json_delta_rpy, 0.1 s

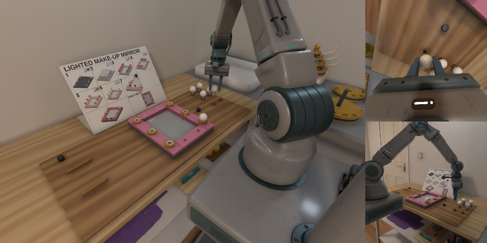R 450 -357 109, 1 0 -100, 87 49 1, 34. Base. Camera 19 410 534, 52 -62 -59, -77 -64 0

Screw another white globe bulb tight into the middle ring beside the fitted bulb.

{"arm": {"position": {"x": 0.8, "y": 4.2, "z": 3.2}, "rotation": {"roll": 0.1, "pitch": 0.0, "yaw": 6.8}, "grip": 0.28}}
